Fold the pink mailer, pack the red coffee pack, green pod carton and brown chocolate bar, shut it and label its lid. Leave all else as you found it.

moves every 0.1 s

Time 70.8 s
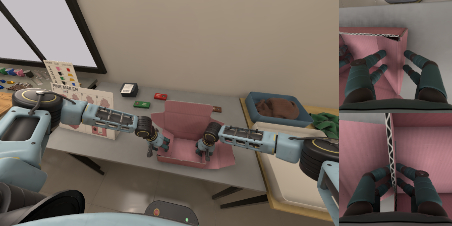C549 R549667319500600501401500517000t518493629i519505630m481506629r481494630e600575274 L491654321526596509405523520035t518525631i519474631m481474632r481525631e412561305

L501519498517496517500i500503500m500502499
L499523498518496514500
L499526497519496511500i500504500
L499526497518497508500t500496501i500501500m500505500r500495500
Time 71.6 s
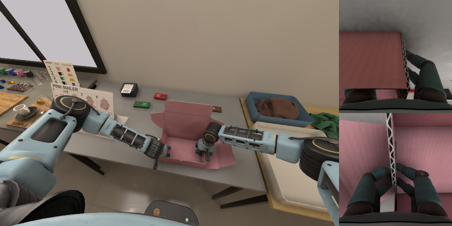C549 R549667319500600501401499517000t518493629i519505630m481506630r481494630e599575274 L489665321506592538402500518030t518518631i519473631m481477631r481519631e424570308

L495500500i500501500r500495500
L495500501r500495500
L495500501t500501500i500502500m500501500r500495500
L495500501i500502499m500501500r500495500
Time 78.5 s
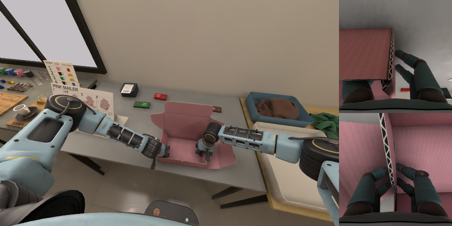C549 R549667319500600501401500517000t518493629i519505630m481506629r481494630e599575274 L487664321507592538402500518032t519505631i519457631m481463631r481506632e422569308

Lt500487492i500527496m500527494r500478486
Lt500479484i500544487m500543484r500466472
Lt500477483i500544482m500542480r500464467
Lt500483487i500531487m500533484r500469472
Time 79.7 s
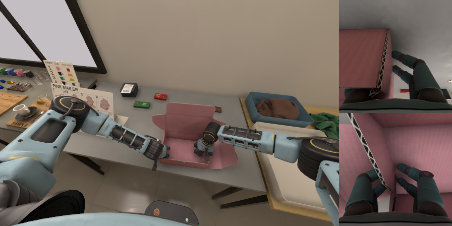C549 R549668319500600500401500517010t518486629i519511629m481513629r481487629e599576274 L488665320506592538401500516006t519498626i519477629m481478629r481499627e424570308

Rt501490502i500514502m500511502r500489502 Lm500507498r500490495
R500493498t501492502m500509502 Li500503499m500507498r500491495
R501477498t500500501i500498500m500497500r500503500 Lt500499500
R501460499t500509498i500485496m500486496r500514496 Lt500500501m500507498r500492496
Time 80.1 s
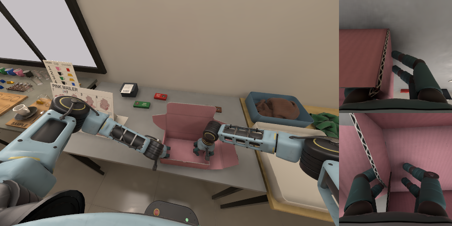C549 R548664318500600500401500517027t519479631i519521630m481519631r481480631e599574274 L489665320506592538401500516007t519499627i519476629m481477629r481498627e423570307

R500447499t500515495i500477492m500478492r500522492e513474499
R497444499499505501500i500482493r500518493e511474499 Li500503499r500493496
R493446499498511502500t500507498i500490497m500490497r500510497e507475501
R488456501497520504500t500501501i500500502m500497500r500503500e502485502 Lt500497498i500504500m500508498r500490494
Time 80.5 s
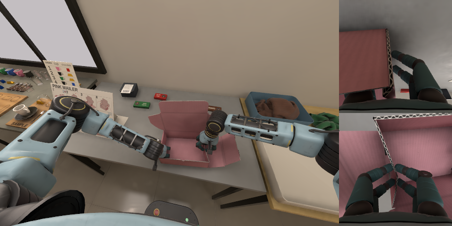C549 R547646318498600500403498524001t519489628i519506627m481508628r481492627e604566273 L489665320506592538401500516008t519499628i519475629m481478629r481500628e423570307

R485469502496527505500t500498502i500503502m500500501r500499501e499491503
R482479503495533507500t500497502i500504502m500502501r500497502 Lt500498498r500488493
R480485503494535508500i500504501m500503501r500496502 Lm500506498
R480488503494536508500i500502501m500502501r500498501
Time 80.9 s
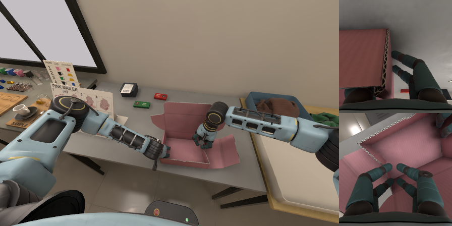C549 R542639319491600497416494554008t519486630i519510629m481509629r481490629e603564274 L489665320506593537401500516007t519498627i519475630m481478629r481499628e423570307

R480489502495536508500t500495501i500509502m500509502r500492502 Lt500499499m500508498r500490494
R479489502495536507500i500508502 Lm500510497r500492495
R479489502495535508500 Li500504499
R479490502495535508500
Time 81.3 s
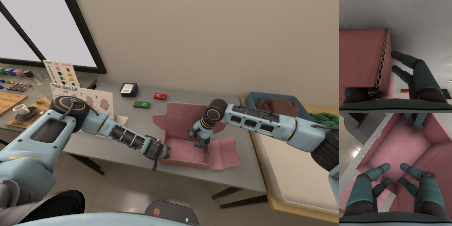C549 R533635321480598497450493586020t519482631i519518631m481517631r481483631e602566274 L489665320506592538401500516006t519498626i519475630m481477629r481498627e423570307

R480490502495536508500e498502501
R477490503495536508500e497501502
R474490504495536508500t500502500i500498500m500499500r500502500e494502504
R466492508495534507500t500505500i500496500m500496500r500505500e487503509
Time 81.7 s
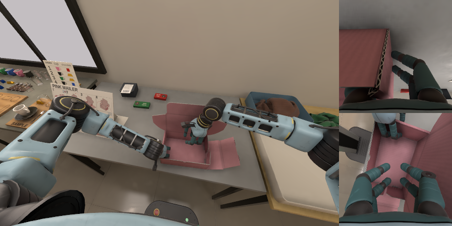C549 R527632322472596500485495599021t519482631i519518631m481518631r481482631e601566275 L489665320506592538401500516006t519498626i519476630m481477629r481498627e423570307

R457494512495532507500e477504515
R448499517497524505500t500505500i500496500m500496500r500505500 Lt499500500
R441503521498514503500t500504500i500496500m500496500r500504500
R438507524i500496500m500496500
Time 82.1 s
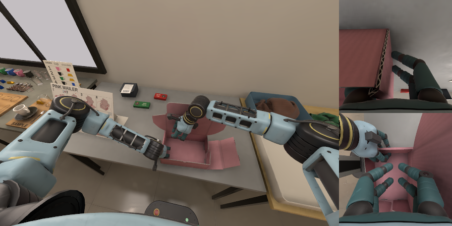C549 R508632329467594505516500599009t519488631i519513631m481513631r481488631e591568281 L489665320506592538401500516007t518498626i519476630m481477629r481498627e423570307

R436508525t500503499i500496499m500496499r500505498
R445515522t500501500i500499500m500500501r500501500 Lt501500500r500492496
R459525516t500503499i500496499m500496499r500504499
R476532509t500507497i500490496m500490496r500510496e466514501 Lr500493496
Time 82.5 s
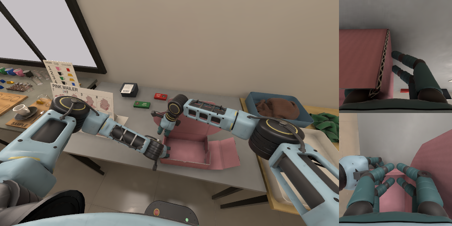C549 R492636335467594505516501599004t519490631i519510630m481510631r481491630e571572287 L489665320506592538401500516007t519499626i519476630m481477629r481498628e424570307

R489533504t500500501i500500501m500500501r500499501e479514498
R497530501e488512497
R500526500m500505502 Lm500509497
R501518500m500505501 L500501498
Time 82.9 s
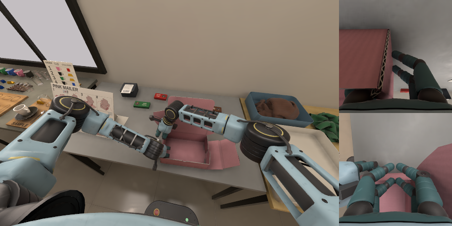C549 R489646337467594506517500599003t519490631i519509631m481507630r481491630e565575288 L489665321506592538401500516007t519499627i519476630m481478629r481499628e423570308

Rt500499500
Rm500506502r500498502 Lr500492495
Rm500506503r500497502
Rm500507503r500497503 Li500503499
hold
Rm500508504r500496504
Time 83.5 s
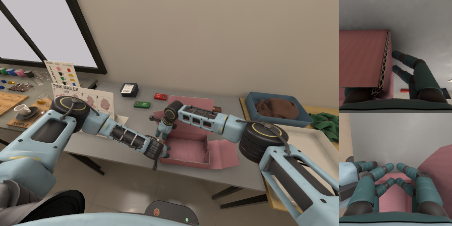C549 R489646338467594506517499599004t519489631i519510631m481508629r481491629e564576288 L489665321506592538401500516007t519499627i519476630m481478629r481499628e424571309

Rm500509504
R503512501
R504503501m500510504r500495504
R505498500m500510504
